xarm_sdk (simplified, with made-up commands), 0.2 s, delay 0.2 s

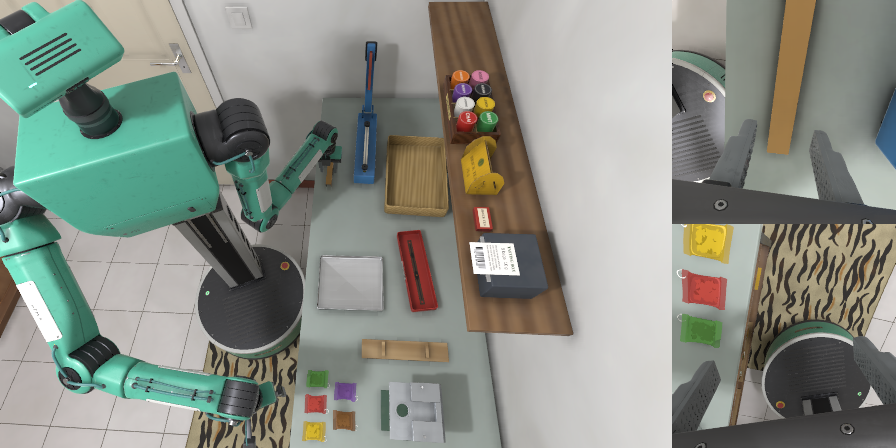R 570 75 195, 0 0 -100, 0 -100 0, 110. L -169 523 66, 1 0 -100, 44 90 1, 44. Base. Camera 678 285 1229, -45 13 -88, 35 94 -4
right.set_servo_cartesian([570.4, 74.5, 195.1, 179.9, -0.2, 0.1])
right.set_gripper_position(850)
left.set_servo_cartesian([-169.3, 522.6, 66.1, 179.6, 0.4, 153.8])
left.set_gripper_position(343)
base.move(0.0, 0.0, 0.0)

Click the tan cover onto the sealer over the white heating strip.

right.set_servo_cartesian([569.9, 74.2, 195.5, 179.9, -0.2, 0.1])
left.set_servo_cartesian([-169.9, 522.7, 64.3, 179.5, 0.5, 155.7])
base.move(0.0, 0.1, 0.0)
